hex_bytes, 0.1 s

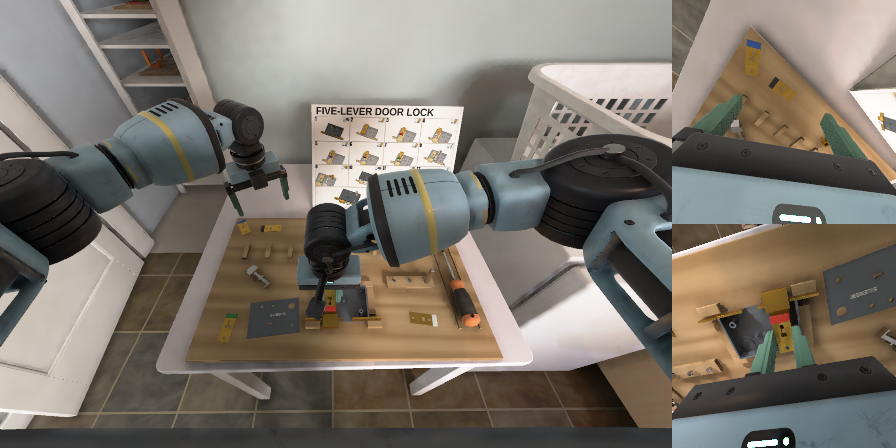R -13 482 227, 0 100 0, -100 0 -2, 23. L -186 417 450, 0 100 1, 87 0 50, 110. Base. Head 0 48. Camera 1277, 0 74 67, 100 0 0

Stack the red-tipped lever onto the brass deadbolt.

7FF80083B800800800E0A800800800800800800000800800800800800
